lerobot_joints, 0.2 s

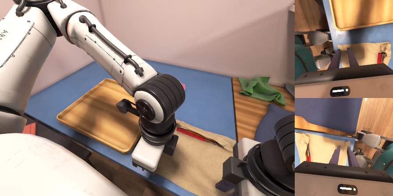R joints 117 27 -110 131 105 -69 0, 292 -80 13, 0 0 -100, -99 -12 0, 28. L joints 117 31 -109 137 103 -71 16, 269 103 13, 0 0 -100, 99 12 0, 28. Torso joints 202. Base. Head 32 42. Camera 141 44 398, 63 39 -67, 53 -85 0
{"right_j1.pos": 117.4, "right_j2.pos": 26.7, "right_j3.pos": -109.9, "right_j4.pos": 130.6, "right_j5.pos": 104.9, "right_j6.pos": -69.5, "right_j7.pos": -0.1, "right_grip.pos": 22, "left_j1.pos": 117.2, "left_j2.pos": 31.4, "left_j3.pos": -109.0, "left_j4.pos": 137.1, "left_j5.pos": 103.4, "left_j6.pos": -70.8, "left_j7.pos": 16.2, "left_grip.pos": 22, "t1.pos": 202.1, "forward.pos": 0.0, "left.pos": 0.0, "turn_left.pos": 0.0, "pan.pos": 32.0, "tilt.pos": 42.0}

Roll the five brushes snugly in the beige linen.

{"right_j1.pos": 117.2, "right_j2.pos": 26.7, "right_j3.pos": -110.2, "right_j4.pos": 130.4, "right_j5.pos": 104.6, "right_j6.pos": -69.4, "right_j7.pos": -0.2, "right_grip.pos": 20, "left_j1.pos": 117.1, "left_j2.pos": 31.5, "left_j3.pos": -109.1, "left_j4.pos": 137.0, "left_j5.pos": 103.3, "left_j6.pos": -70.8, "left_j7.pos": 16.1, "left_grip.pos": 19, "t1.pos": 201.7, "forward.pos": 0.0, "left.pos": 0.0, "turn_left.pos": 0.0, "pan.pos": 32.1, "tilt.pos": 42.0}
